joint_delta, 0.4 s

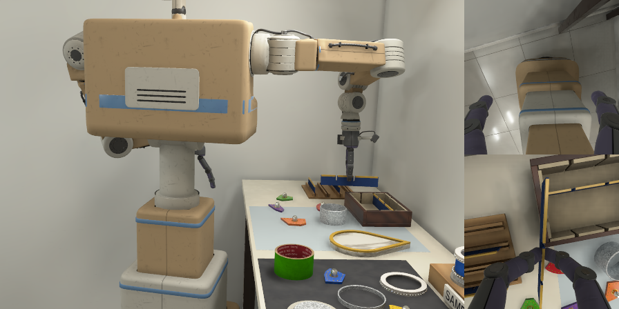R joints 94 72 -112 104 -76 -3 -60, 288 -482 94, -8 -3 -100, -100 -3 8, 0, tips 0 -5 145, 0 7 146. L joints 18 -4 -58 99 32 -115 117, 280 37 37, 0 0 -100, 0 -100 0, 126, tips 0 75 146, 0 -74 147. Torso joints 557. Base. Camera -1252 -414 463, 96 20 -20, 20 -98 2

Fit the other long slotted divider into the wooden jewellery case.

R475627534519490514828501t500527482i500461470 L500500501499500500499500 B500500500
